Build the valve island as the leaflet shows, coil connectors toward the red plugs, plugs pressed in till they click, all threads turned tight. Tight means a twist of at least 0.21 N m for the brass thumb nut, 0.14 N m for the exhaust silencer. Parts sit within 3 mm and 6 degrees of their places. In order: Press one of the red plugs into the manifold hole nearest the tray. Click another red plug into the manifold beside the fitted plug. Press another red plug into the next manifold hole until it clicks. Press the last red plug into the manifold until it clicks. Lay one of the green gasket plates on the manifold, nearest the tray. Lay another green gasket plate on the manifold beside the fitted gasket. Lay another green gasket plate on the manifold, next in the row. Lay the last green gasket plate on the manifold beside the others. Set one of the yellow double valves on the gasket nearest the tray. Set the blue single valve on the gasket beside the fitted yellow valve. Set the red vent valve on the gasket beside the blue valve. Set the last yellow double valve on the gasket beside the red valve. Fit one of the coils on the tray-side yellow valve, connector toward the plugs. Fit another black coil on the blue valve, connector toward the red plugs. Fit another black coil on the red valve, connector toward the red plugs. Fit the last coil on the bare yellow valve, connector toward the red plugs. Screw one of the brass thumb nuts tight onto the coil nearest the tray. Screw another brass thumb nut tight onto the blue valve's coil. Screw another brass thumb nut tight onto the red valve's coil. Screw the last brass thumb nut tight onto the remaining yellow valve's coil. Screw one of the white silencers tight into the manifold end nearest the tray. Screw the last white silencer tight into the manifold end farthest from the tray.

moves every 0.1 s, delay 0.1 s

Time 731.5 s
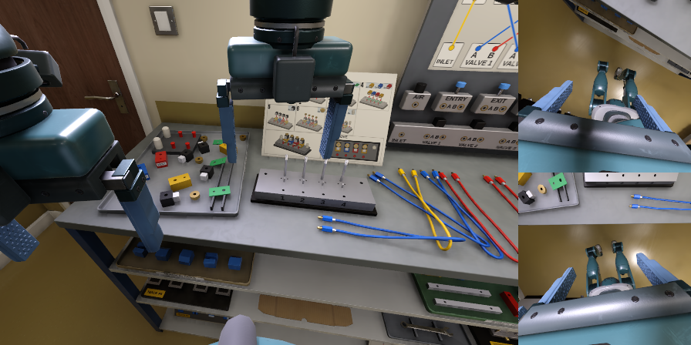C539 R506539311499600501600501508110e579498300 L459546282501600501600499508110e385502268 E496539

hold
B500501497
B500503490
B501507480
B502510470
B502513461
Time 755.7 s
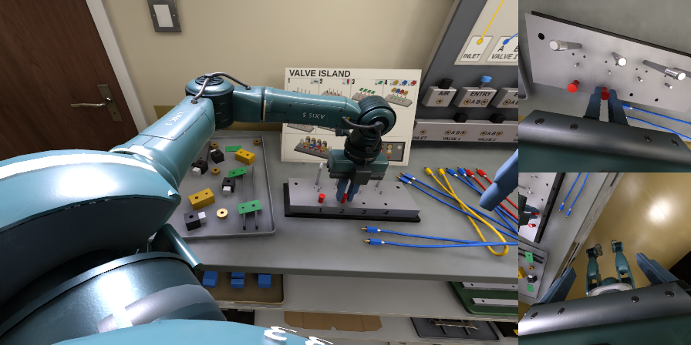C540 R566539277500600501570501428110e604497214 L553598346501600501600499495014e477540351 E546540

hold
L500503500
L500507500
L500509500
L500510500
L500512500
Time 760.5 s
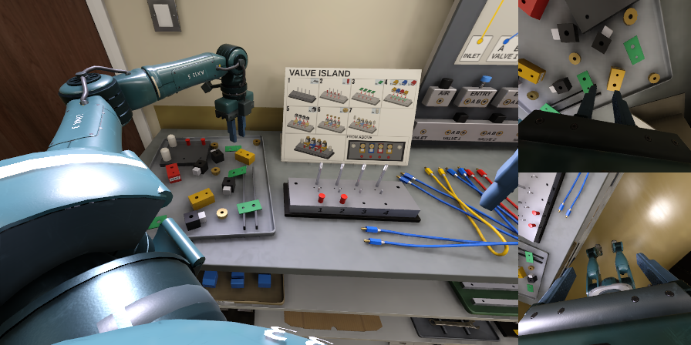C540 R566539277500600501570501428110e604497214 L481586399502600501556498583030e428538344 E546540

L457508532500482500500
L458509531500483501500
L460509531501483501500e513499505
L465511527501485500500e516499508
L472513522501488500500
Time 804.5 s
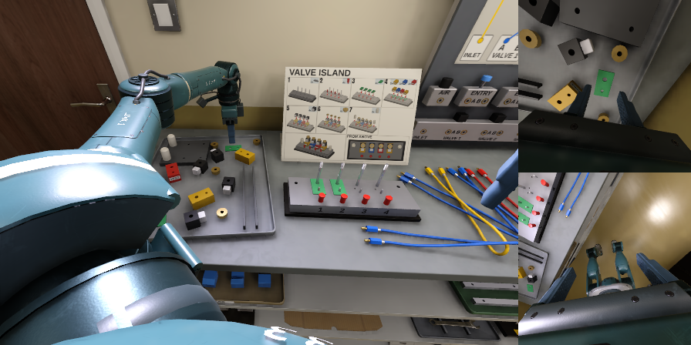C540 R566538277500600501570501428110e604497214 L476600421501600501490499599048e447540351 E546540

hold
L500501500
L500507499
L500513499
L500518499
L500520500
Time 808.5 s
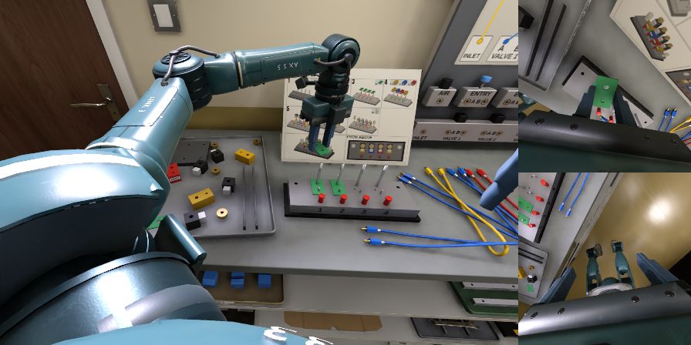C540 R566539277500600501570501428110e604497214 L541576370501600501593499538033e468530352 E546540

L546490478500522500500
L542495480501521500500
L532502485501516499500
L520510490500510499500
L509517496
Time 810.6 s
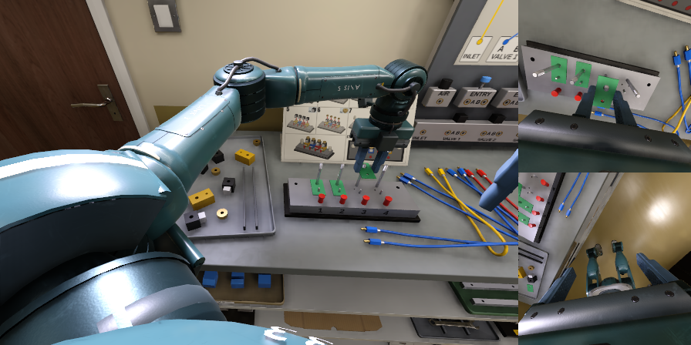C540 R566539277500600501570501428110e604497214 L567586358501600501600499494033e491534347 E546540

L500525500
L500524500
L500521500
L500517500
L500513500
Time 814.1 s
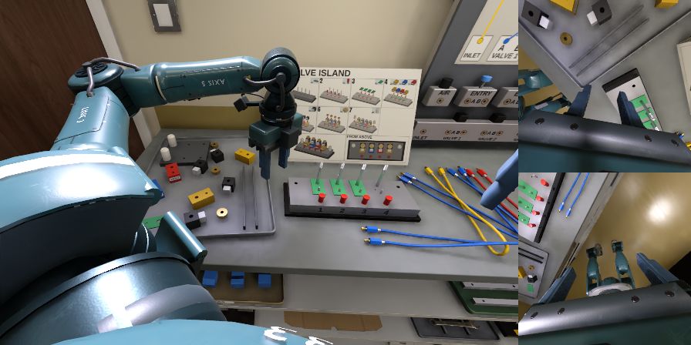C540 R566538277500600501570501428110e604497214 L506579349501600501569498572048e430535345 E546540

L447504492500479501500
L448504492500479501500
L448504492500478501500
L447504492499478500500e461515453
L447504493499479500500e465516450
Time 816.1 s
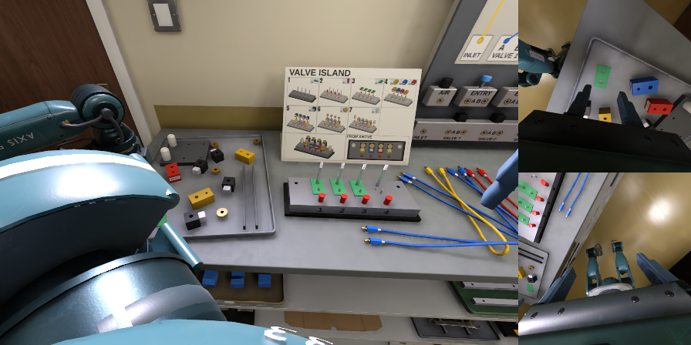C540 R566538277500600501570501428110e604497214 L434592339501600501474499597048e385540280 E546540

L501532496500499500500e501505499
L501532497e501504501
L501528499
L501521500
L500514500
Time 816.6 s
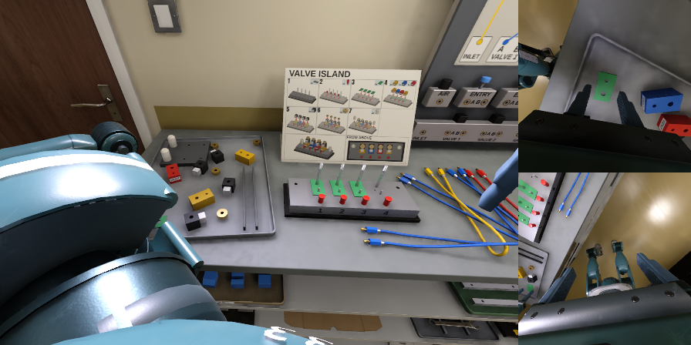C540 R566539277500600501570501428110e605497214 L434608338501600501473499596048e386542280 E546540

L500507500
L500502500
hold
L500502500500500500460
L500502500500500500460
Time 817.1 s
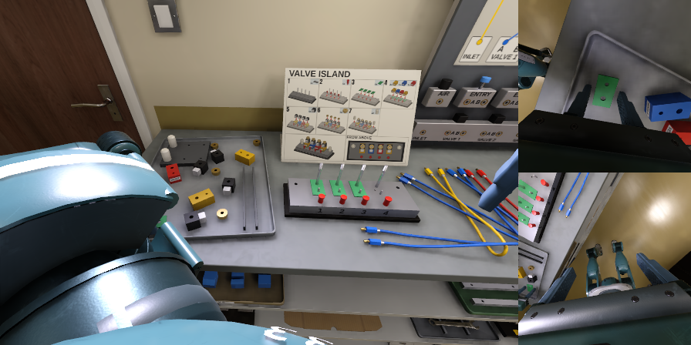C540 R566539277500600501570501428110e605497214 L435612338501600501473499596048e386542281 E546540

L500502500500500500460
L499502501500500500465
hold
hold
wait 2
L499490500
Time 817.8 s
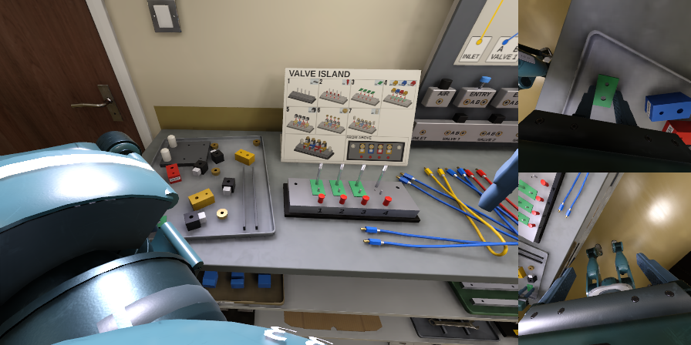C540 R566539277500600501570501428110e604497214 L435612338501600501473499596033e385542281 E546540

L500477501500499500500e500499497
L506470501500498500500e500502501
L514471501500497500500
L528474504500493500500
L542479507500490500500
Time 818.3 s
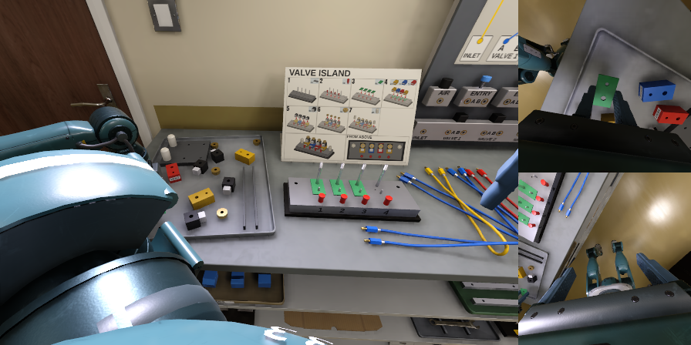C540 R566538277500600501570501428110e604497214 L439599338501600501469499595033e386542281 E546540

L551484508499488500500
L553488507499487500500e519500560
L554490508500487500500e524502560
L554491508501487499500
L553491508500486499500
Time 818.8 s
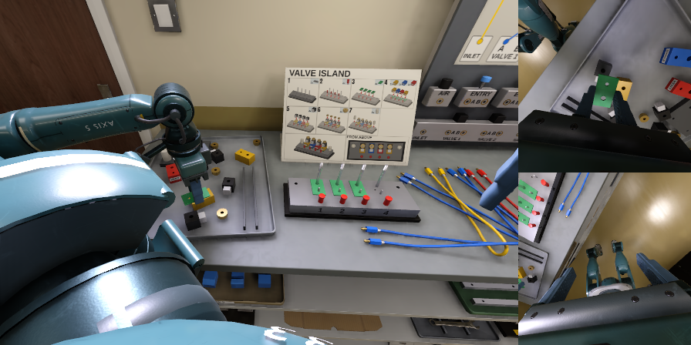C540 R566539277500600501570501428110e604497214 L466591342501600501448500586033e394541311 E546540

L554490508500486500500
L554490508500487500500
L554490508500487499500
L553490508500487499500
L554491508501487499500
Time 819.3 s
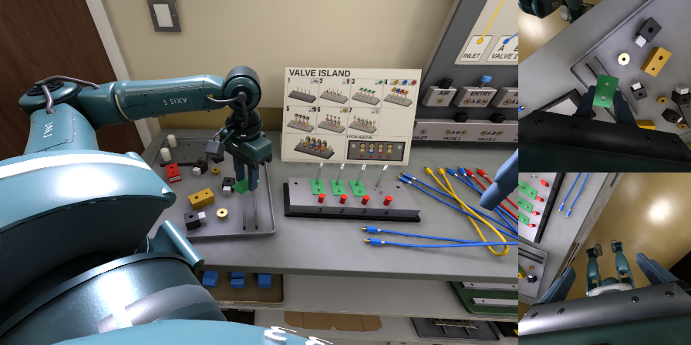C540 R566539277500600501570501428110e604497214 L496585346501600500428501570033e418539338 E546540

L554491508501486500500e554493525
L554490508500486500500e552489519
L554490508500487499500e551490514
L553490508501487499500e552493510
L553490508501487499500
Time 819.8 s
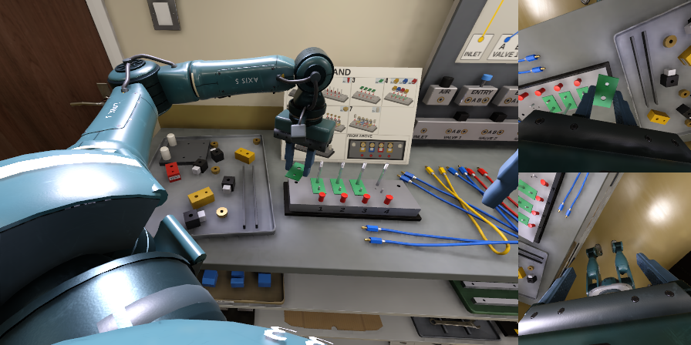C540 R566538277500600501570501428110e604497214 L525579350501600500413501550033e447534351 E546540

L554491508500487500500
L554491508500487500500
L554490508501487499500
L553490508501487499500
L553491508500487499500
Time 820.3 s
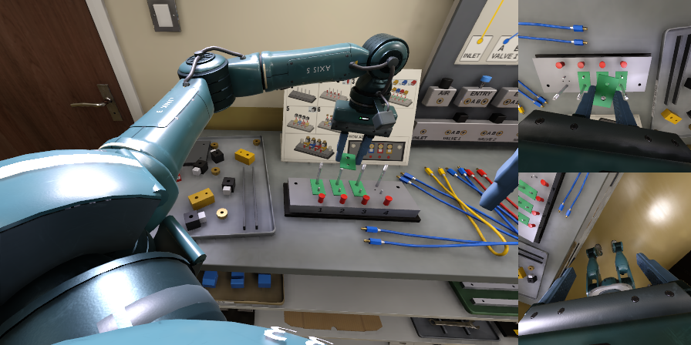C540 R566539277500600501570501428110e604497214 L555574354501600500404501526033e477531351 E546540

L551494508500488499500
L547497508501489500500
L536504507501491500500
L523511505501494499500
L510518503
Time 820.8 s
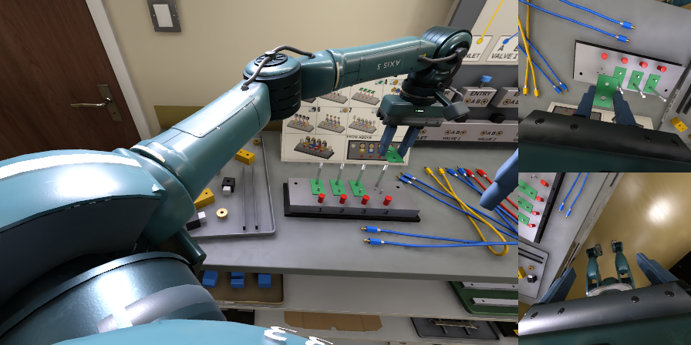C540 R566539277500600501570501428110e604497214 L578572357501600500400501506033e505529340 E546540

L502520502
L500514501
L500505500500500500500
hold
hold
L500503500
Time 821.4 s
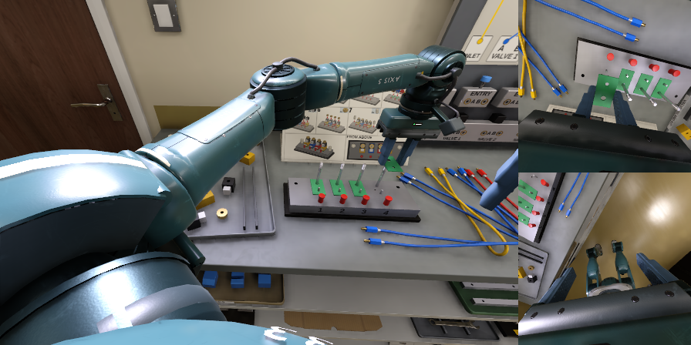C540 R566539277500600501570501428110e604497214 L580579358501600501400501505033e507532338 E546540

L500507499
L500510499
L500509500
L500506500
hold
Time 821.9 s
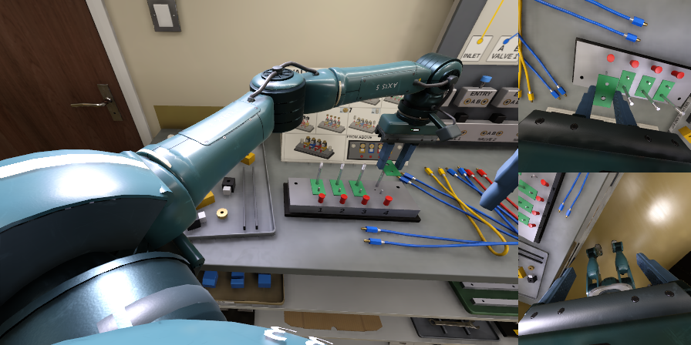C540 R566539277500600501570501428110e604497214 L580582358501600501400501505033e507534339 E546540

hold
hold
L500508500
L500517500
L500523501
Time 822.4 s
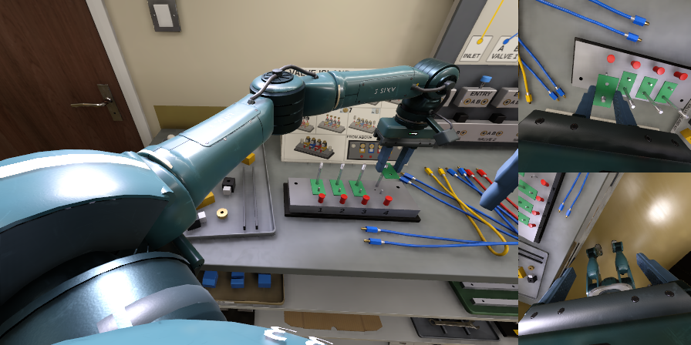C540 R566539277500600501570501428110e604497214 L580585358501600501400501505033e507535339 E546540

L500525501
L500525500
L500521500
L500516500
L500512500
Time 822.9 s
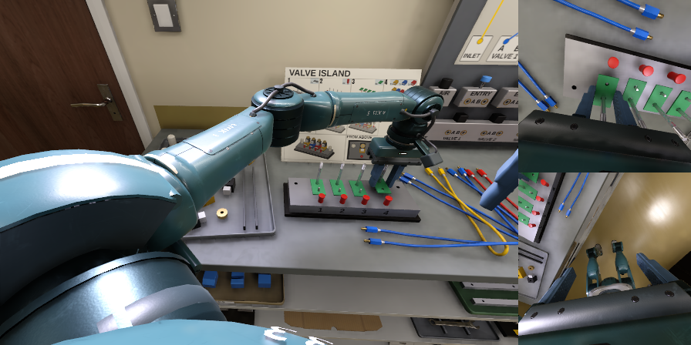C540 R566539277500600501570501428110e604497214 L580598358501600501400501505033e507541339 E546540

L500507500
L500502500500500500510
L500500500500500500509
hold
hold
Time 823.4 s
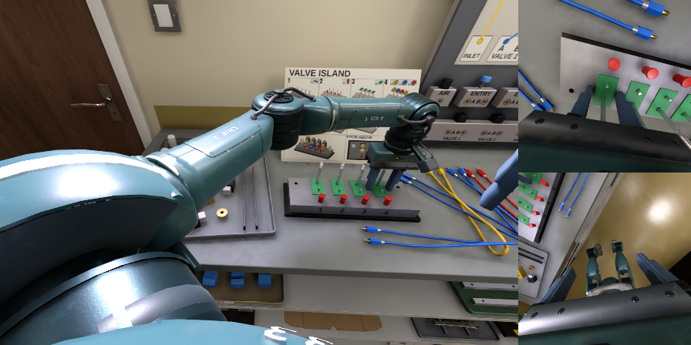C540 R566539277500600501570501428110e604497214 L580600358501600501400501505042e507543339 E546540

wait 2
L500488500
L500475500
L500462500
L500456499
L498458500
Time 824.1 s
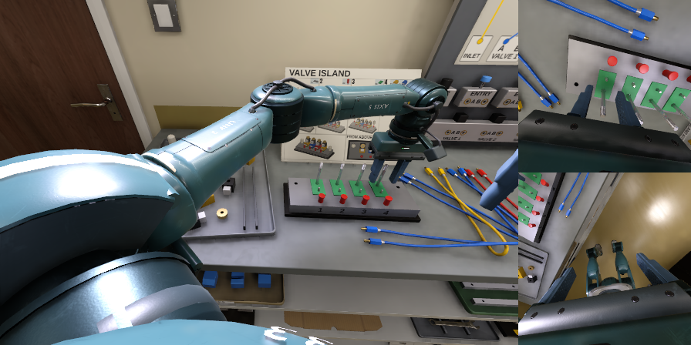C540 R566539277500600501570501428110e604497214 L580591358502600501400501505042e506538339 E546540

L494466500500501500500
L482476499500504500500
L469484499500507501506
L457493500500509500500
L450500499500511500500
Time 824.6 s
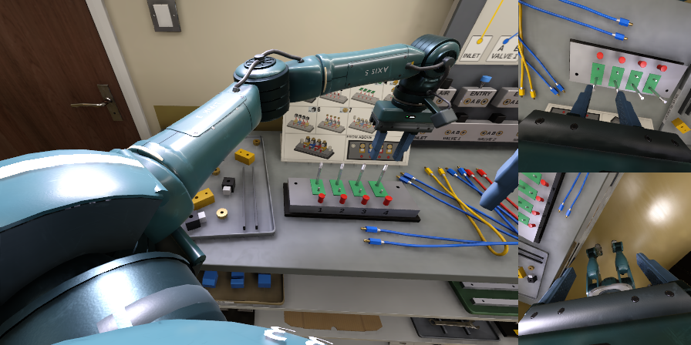C540 R566539277500600501570501428110e604497214 L573574357501600501401501511047e499530343 E546540

L447504498499512501500
L447505498499512501500
L447506498499512500500
L447506498500512500500
L447506498500512501500
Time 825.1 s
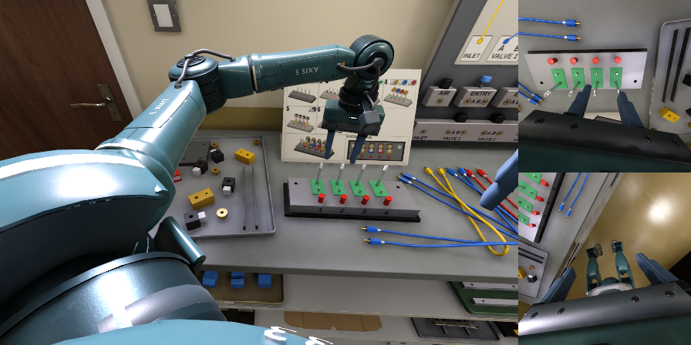C540 R566539277500600501570501428110e604497214 L545576357502600501405501532048e469533352 E546540

L447506498499512501500
L447506498499512501500
L447506499499512500500
L447506499500512500500
L447506498500512501500
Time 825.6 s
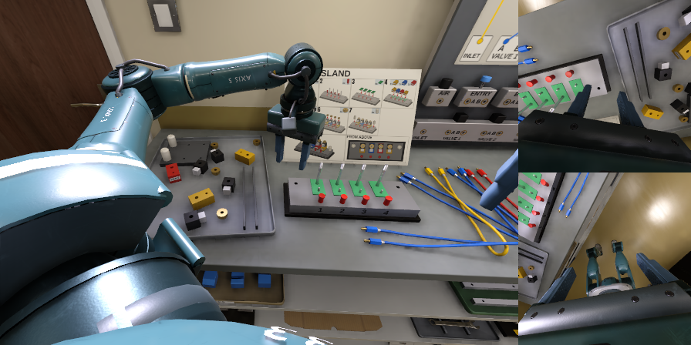C540 R566539277500600501570501428110e604497214 L516579356502600501415501552048e441536349 E546540

L447506498500512501500
L447505498499511501500
L448505498499511501500
L448505498500512500500
L449506499500512500500
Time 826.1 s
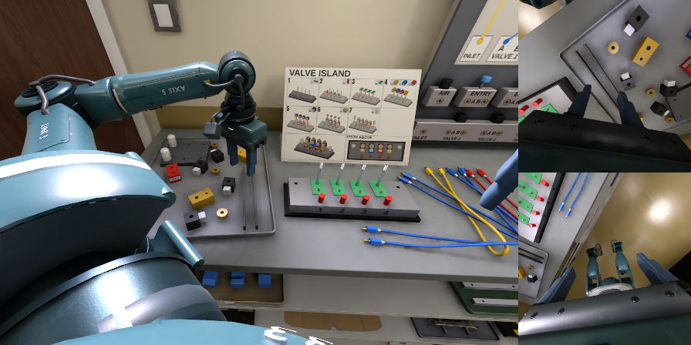C540 R566539277500600501570501428110e605497214 L487582355501600501428500570048e415539336 E546540

Re500500500 L451507499500511501500e467506463
L458509499500509501500e474507467
L466511498499507500500e480505471
L479513499499504501500
L492513500500502501500
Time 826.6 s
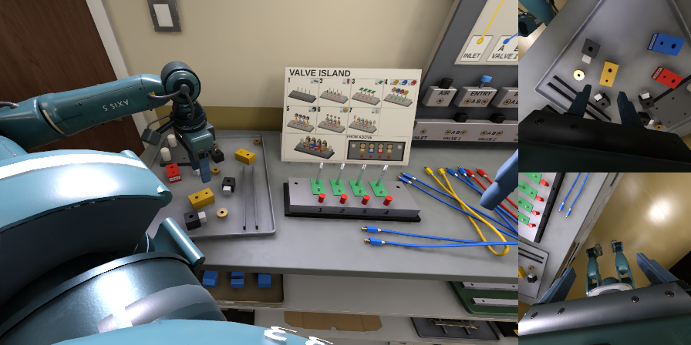C540 R566539277500600501570501428110e605497214 L463587354502600501442500582048e397541316 E546540

L499509500
hold
hold
hold
L500511501
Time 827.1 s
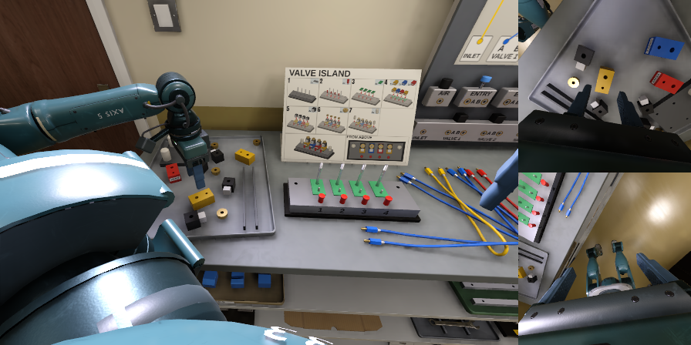C540 R566539277500600501570501428110e605497214 L461590354501600501444500583048e396541315 E546540

L501522501500501499500
L501531500
L500534500
L500528500
L500519500
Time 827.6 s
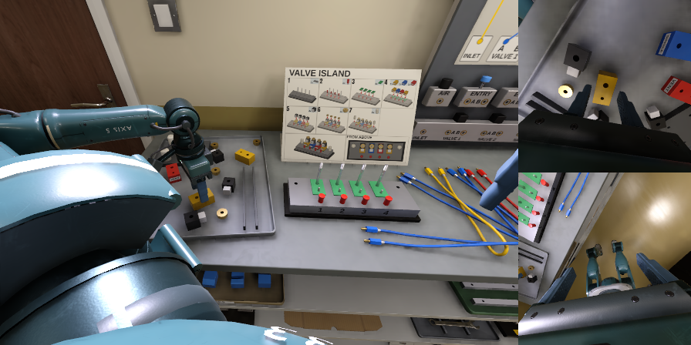C540 R566539277500600501570501428110e604497214 L461604354501600500445501583048e396540315 E546540

L500510499e500502500
Le501503499
hold
hold
L500500500501500500460
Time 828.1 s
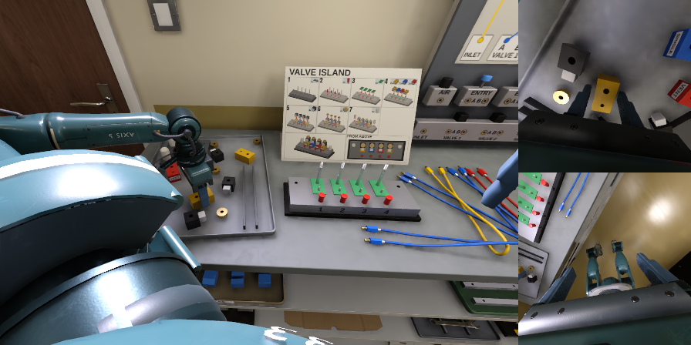C540 R566538277500600501570501428110e604497214 L461607354502600501445500583048e397540315 E546540

L500500500501500500460
L500500500500500500460
L500500500499500500466
hold
L500500500500500500500
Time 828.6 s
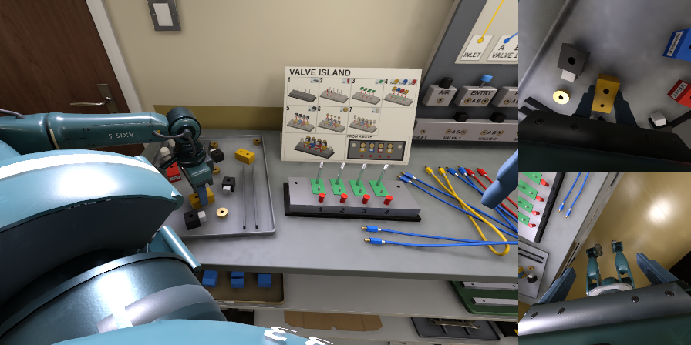C540 R566538277500600501570501428110e604497214 L461607354502600501445500583033e397540315 E546540

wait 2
L500488500
L501476500500501500500
L507470501500506500500
L515470501500512500500
L530472503500523500500
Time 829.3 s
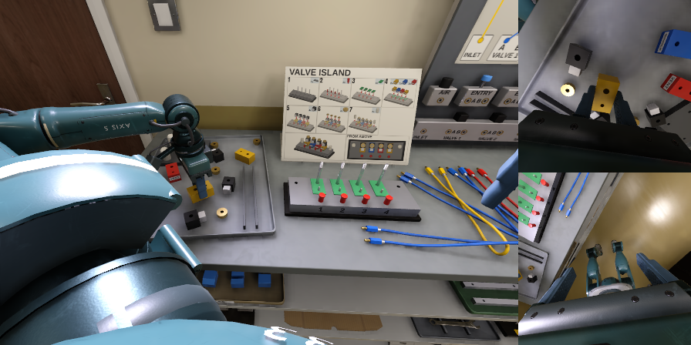C540 R566538277500600501570501428110e604497214 L462599354502600501448500585033e397540315 E546540

L542475504500534501500
L550480504500540501500
L552484503500541500500
L552485503500542499500e542494536
Re500497500 L552485504500542500500e545491532
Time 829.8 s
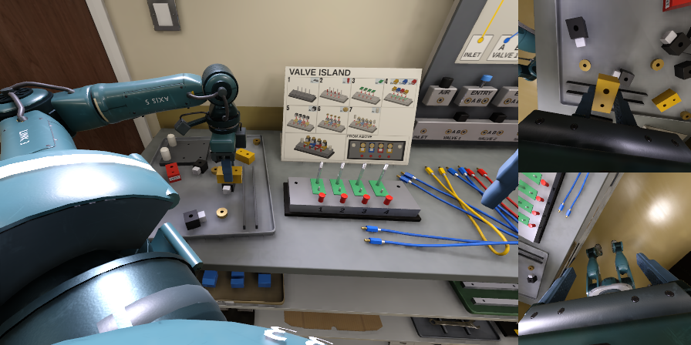C540 R566538277500600501570501428110e604497214 L485586356501600501507499600033e412539334 E546540

L553485504500542500500e548491529
L553484504500542499500e549492524
L552485504500542499500e548490519
L552485504501543500500
L551486504501542500500
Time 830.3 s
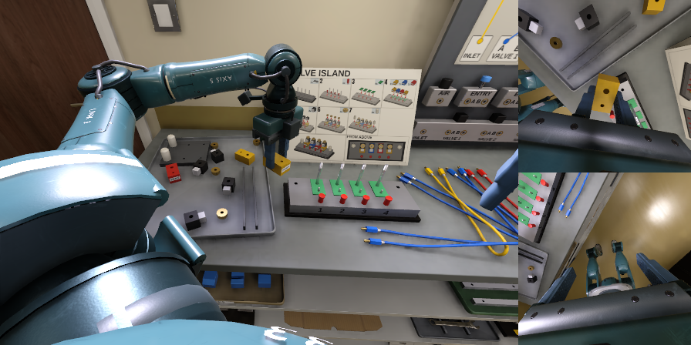C540 R566538277500600501570501428110e604497214 L513578358501600500576499564033e438535348 E546540

L550487504500540499500
L542493503500535499500
L533498502501528500500
L520505502501516500500
L508510501500506499500
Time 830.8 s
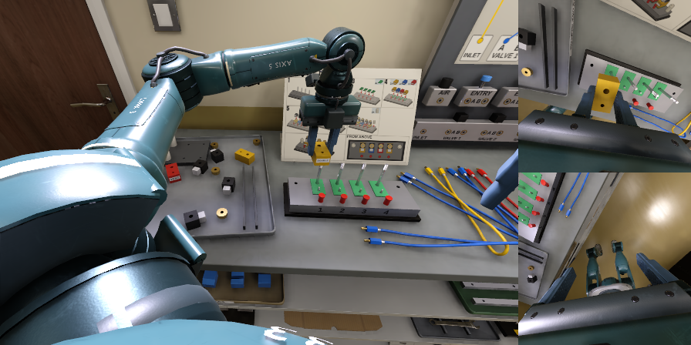C540 R566538277500600501570501428110e604497214 L537573359501600501600499501033e463531352 E546540

L501508501500502499500
hold
L500500500
hold
hold
L499504499
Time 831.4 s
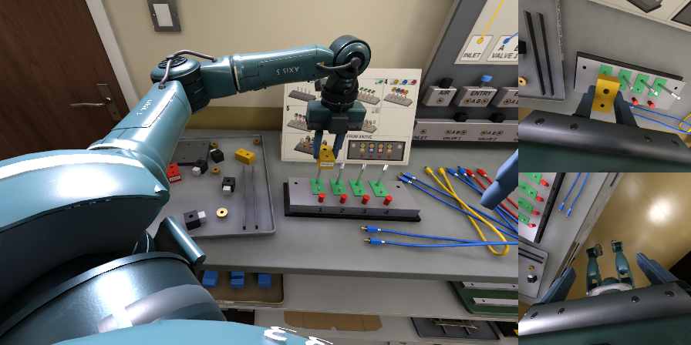C540 R566538277500600501570501428110e604497214 L540576360502600501600498495033e464533352 E546540

L499508499500499501500
L500510499
L501509499
L500506500
hold
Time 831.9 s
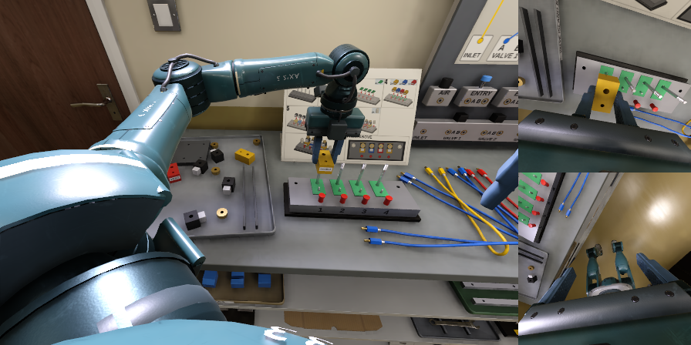C540 R566538277500600501570501428110e604497214 L540580359501600501600499496033e465534352 E546540

hold
hold
L500511500
L500523500
L500530500
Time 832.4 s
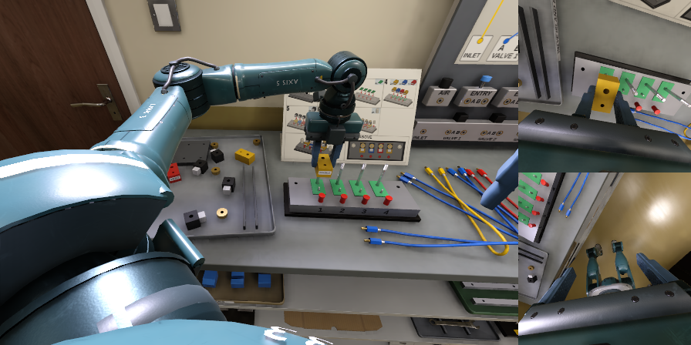C540 R566538277500600501570501428110e604497214 L540584360501600501600499496033e464535352 E546540

L500530500
L500525500
L500517499
L500509500
L500503500500500500510
